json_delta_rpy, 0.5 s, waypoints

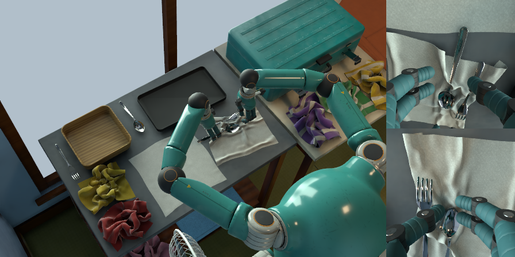R 558 -61 845, -5 0 -100, -100 1 5, 13, tips 0 -16 146, 12 14 146, -12 14 147. L 568 95 851, -4 -25 -97, 100 -1 -4, 40, tips 0 30 146, 12 -28 147, -12 -28 147. Base. Camera -211 707 2466, 43 -29 -85, -53 -85 2

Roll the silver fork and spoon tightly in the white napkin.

{"right": {"position": {"x": 0.7, "y": 34.3, "z": -10.9}, "rotation": {"roll": 0.7, "pitch": -1.4, "yaw": -5.6}, "grip": 0.37, "thumb": {"thumb_x": 0.0, "thumb_y": -17.0, "thumb_z": 0.0}, "index": {"index_x": 0.0, "index_y": 17.0, "index_z": 0.0}, "middle": {"middle_x": 0.0, "middle_y": 17.0, "middle_z": 0.0}}, "left": {"position": {"x": -1.4, "y": -12.8, "z": -17.9}, "rotation": {"roll": -0.2, "pitch": 1.4, "yaw": -3.5}, "thumb": {"thumb_x": 0.0, "thumb_y": -0.2, "thumb_z": -0.1}, "index": {"index_x": 0.0, "index_y": -0.9, "index_z": 0.3}, "middle": {"middle_x": 0.0, "middle_y": -0.8, "middle_z": 0.3}}, "base": {"forward": 0.1, "left": 0.0, "turn_left": 0.0}}
